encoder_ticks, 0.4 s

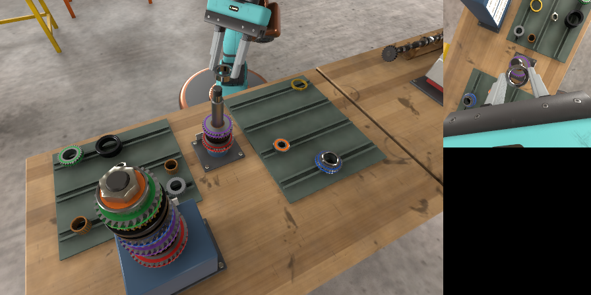R joints 21 -5 91 -14 70 -149, 629 -271 254, 30 -35 -89, -76 -65 0, 41. Camera 1014 -424 559, -54 21 -82, 34 94 1
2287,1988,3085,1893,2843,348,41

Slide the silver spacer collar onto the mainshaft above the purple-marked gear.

2301,2014,3058,1895,2837,335,33
